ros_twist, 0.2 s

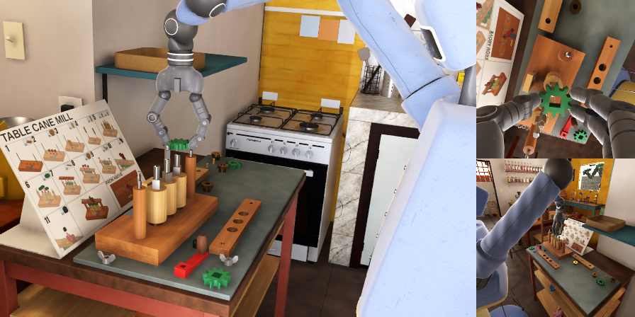R 659 109 236, -1 -1 -100, -88 -47 1, 44, tips 0 -34 176, 15 31 177, -15 34 178. Base. Camera -30 1018 573, 47 -82 -32, -85 -52 6

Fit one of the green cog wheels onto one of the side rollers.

twist: {linear: {x: 0.002, y: 0.024, z: -0.024}, angular: {x: 0.02, y: 0.01, z: 0.04}}
gripper: {position: 0.029}
thumb: {thumb_x: 0.000, thumb_y: 0.000, thumb_z: 0.000}
index: {index_x: 0.000, index_y: 0.000, index_z: 0.000}
middle: {middle_x: 0.000, middle_y: 0.000, middle_z: 0.000}
cmd_vel: {linear: {x: 0.000, y: 0.000}, angular: {z: 0.00}}
